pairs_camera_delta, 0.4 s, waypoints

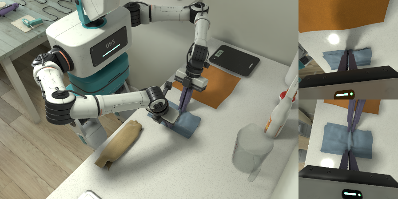R 84 101 1139, 25 42 87, 80 42 -43, 5. L 145 37 1196, -20 84 50, 79 44 -42, 5. Base. Camera 1837, -3 -68 -74

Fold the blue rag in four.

R: position x=+0 y=+2 z=+1 rotation rx=+0.0 ry=-0.3 rz=+0.3 grip=+2 | L: position x=+0 y=+1 z=+1 grip=-5 | base forward=+0 left=+0 turn_left=+0.0
